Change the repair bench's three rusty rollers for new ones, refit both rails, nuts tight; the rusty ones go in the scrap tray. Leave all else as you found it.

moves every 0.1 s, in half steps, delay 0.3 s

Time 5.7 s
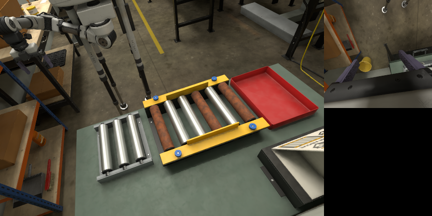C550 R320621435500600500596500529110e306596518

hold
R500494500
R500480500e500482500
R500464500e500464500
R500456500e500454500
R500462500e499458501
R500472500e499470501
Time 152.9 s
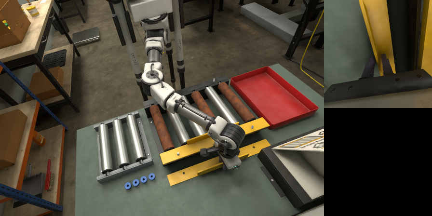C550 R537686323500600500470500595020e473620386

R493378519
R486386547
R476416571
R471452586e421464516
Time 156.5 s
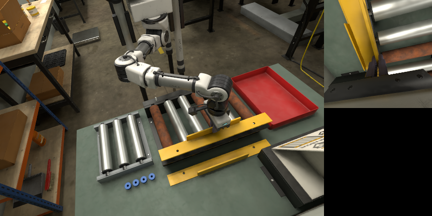C550 R529655346500600500469500595005e451603390

R443496380e541508489
R445504378e556512487
R448528390e563524486
R454560404e569540486
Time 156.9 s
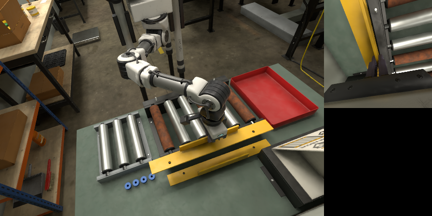C550 R521647329500600501469499595005e454600390

R469594434e548550490
R485614466
R497614489
R500602497
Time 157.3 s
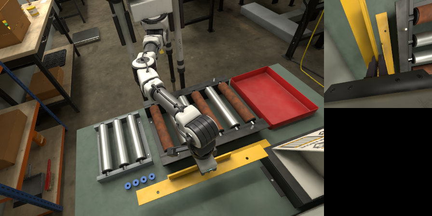C550 R510656307501600501469499595005e468605387

R501580501
R499560501
R500540500
R500526500
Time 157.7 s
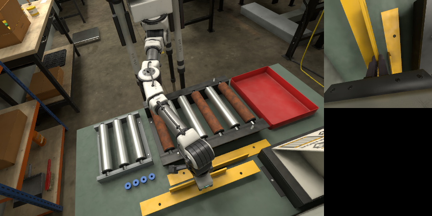C550 R509679305500600501470499595005e470617386

R501512501
hold
hold
hold
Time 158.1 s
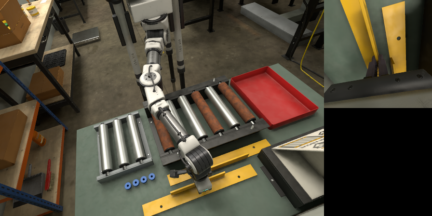C550 R509687305500600500470500595005e470623386

R500502500500500500515
hold
hold
hold
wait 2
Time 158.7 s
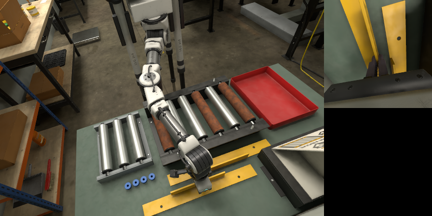C550 R509687305500600500470500595010e470623386

R500482500e497482500
R500450500
R500414503500508500540
R506390508500522500540
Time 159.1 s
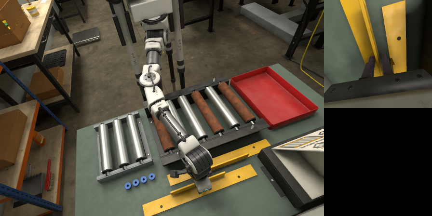C550 R509687305500600500470500595020e470622386

R516392526500534500540
R534406554500544500540e461442507
R547436581501548501540e448456511
R559468598503548500529e454468511
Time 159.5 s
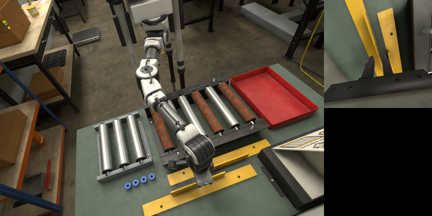C550 R510669306500600500479500598020e469615386

R563494607501548499500
R566500610501550499500
R566500610501550499500
R566500610503548500500e497486503
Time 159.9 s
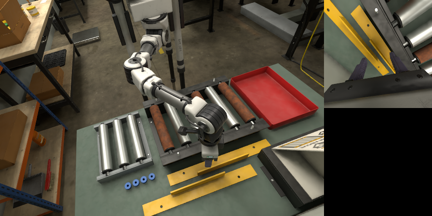C550 R521658323500600500513500599064e459605388

R566502610503548500500e506480503
R568502609503550500500e516480501
R568502609501550499500e524486498
R566500607501548499500e530484498
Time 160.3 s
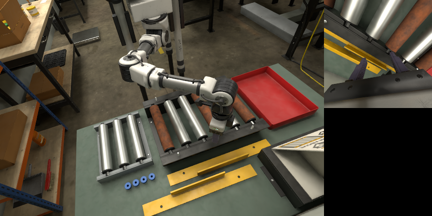C550 R536657348500600499550501586064e456601390

R565500609501548499500e538482498
R563502607503548500500e544484498
R561500602503546500500e548482499
R556500589501540499500e550484500
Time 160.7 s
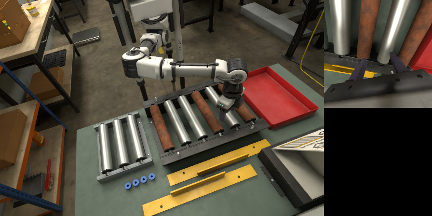C550 R550658370500600499577500564064e461597389

R546500574500534500500e542486502
R535500559500528500500e537490502
R524500539501518499500e523490502
R510500518501508499500e513496501
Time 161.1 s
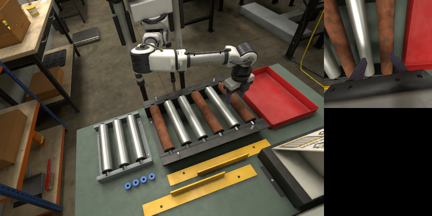C550 R561658389500600499592500539064e471594389

R502500504e503502500
hold
hold
R500530500
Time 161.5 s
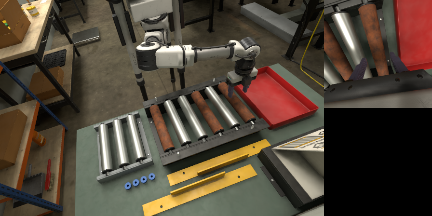C550 R564658394500600500595500531064e474593390

R500560500
R500574500
R500564500e508524494
R500548503
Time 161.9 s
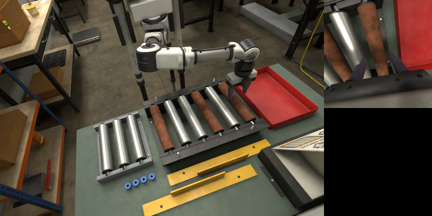C550 R564662394500600500595500531064e474594389

R499532501500500500500
R500518500
R500508497
hold
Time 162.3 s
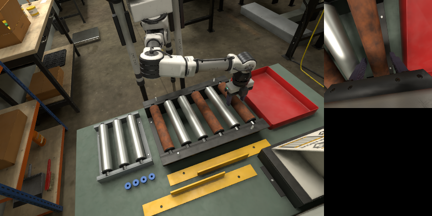C550 R565674394500600500595500531064e475600388

R500500500
R500500500500500500466
hold
hold
hold
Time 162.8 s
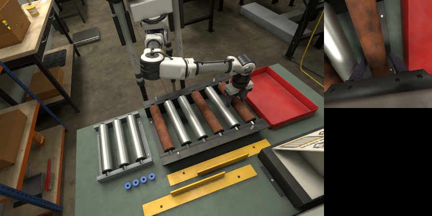C550 R565676394500600500595500531064e476601387

hold
hold
hold
hold
